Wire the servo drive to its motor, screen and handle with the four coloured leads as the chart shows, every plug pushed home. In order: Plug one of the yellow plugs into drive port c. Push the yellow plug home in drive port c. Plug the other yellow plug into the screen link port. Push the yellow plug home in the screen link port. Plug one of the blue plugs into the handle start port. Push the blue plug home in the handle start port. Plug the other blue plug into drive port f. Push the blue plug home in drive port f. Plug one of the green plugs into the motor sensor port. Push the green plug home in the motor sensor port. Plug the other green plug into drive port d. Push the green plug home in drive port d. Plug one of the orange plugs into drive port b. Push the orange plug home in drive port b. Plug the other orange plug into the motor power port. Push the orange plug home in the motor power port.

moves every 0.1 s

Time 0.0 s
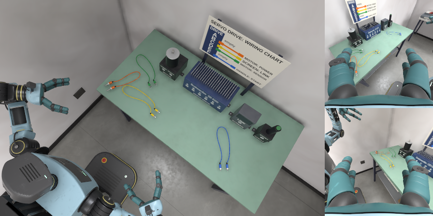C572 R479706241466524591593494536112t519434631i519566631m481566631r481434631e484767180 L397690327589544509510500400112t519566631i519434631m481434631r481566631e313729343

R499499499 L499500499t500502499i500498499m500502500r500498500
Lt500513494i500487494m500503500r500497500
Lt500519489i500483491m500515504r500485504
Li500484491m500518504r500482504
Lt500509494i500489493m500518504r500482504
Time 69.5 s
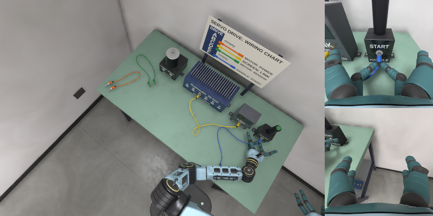C572 R680762214538553576590500455112t519434631i519566631m481566631r481434631e614765120 L637781288557532576580500440112t519586620i519414620m481490631r481511631e529769248

Lm500512496r500488496
Lm500514494
Lm500515493
Lm500516492
hold
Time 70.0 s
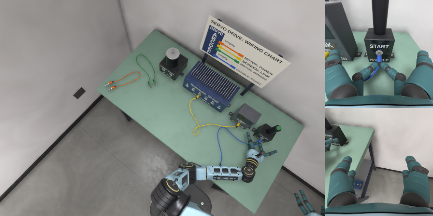C572 R680762214538553576590500455112t519434631i519566631m481566631r481434631e614765120 L637781288557532576580500440112t519586620i519414620m481492631r481510631e529769247

hold
L499499502
L499497504
L500496505
L501497507
L503499508
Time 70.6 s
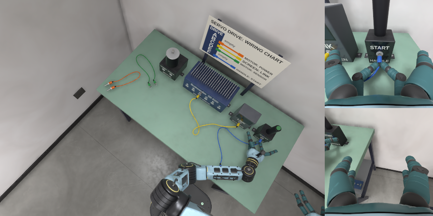C572 R680761214538553576590500455112t519434631i519566631m481566631r481434631e614765120 L637780288557532576580500440112t519586620i519414620m481493630r481511631e530768248

L504500509m500504498
L505500510m500506497
L506500511m500509496
L506500512m500513495
hold
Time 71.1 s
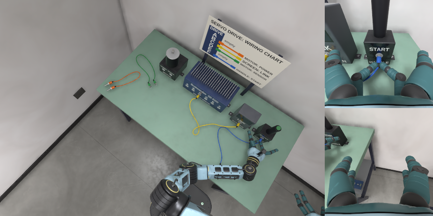C572 R680761214538553576590500455112t519434631i519566631m481566631r481434631e614765120 L639780290557533575580500440112t519586620i519414620m481491630r481509630e531767248

L503500509501499499500
L501500507
L500500505
L499500504
hold
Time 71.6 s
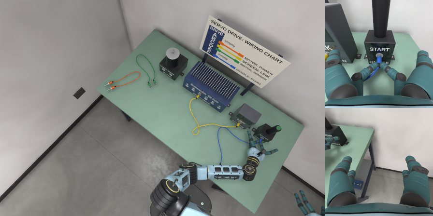C572 R680761214538553576590500455112t519434631i519566631m481566631r481434631e614765120 L638780290557533576580500440112t519586620i519414620m481491630r481510631e531768248

hold
L500499504
hold
hold
Lm500492500r500509500
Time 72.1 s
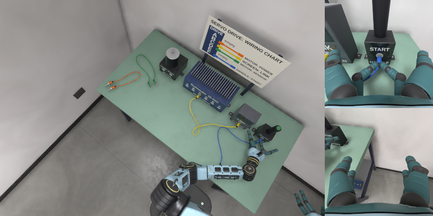C572 R680761214538553576590500455112t519434631i519566631m481566631r481434631e614765120 L638780290557532576580500440112t519586620i519414620m481491631r481510631e531768248

Lm500493499r500507499
hold
Lm500492499r500507498
Lm500496500r500508499
Lm500498501r500504501
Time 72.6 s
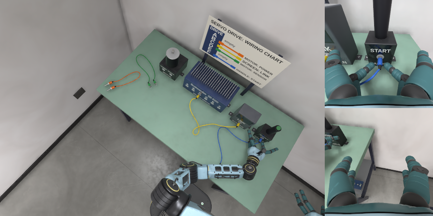C572 R680762214538553576590500455112t519434631i519566631m481566631r481434631e614765120 L639780291557532576580500440112t519586620i519414620m481482630r481521629e531768248

Lr500500502
Lm500500501r500497502
hold
Lr500498500
hold
Lr500499500
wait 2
